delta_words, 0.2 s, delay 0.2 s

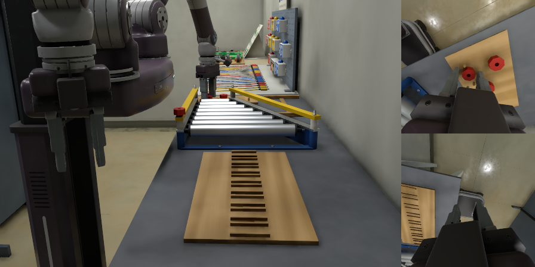R -169 178 503, 0 100 0, -95 0 -31, 40. L 23 293 1543, 0 100 0, 63 0 78, 42. Base. Camera 325, -1 28 96, 100 3 0

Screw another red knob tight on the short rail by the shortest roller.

R right 0 L right 0 close 42 B500500500
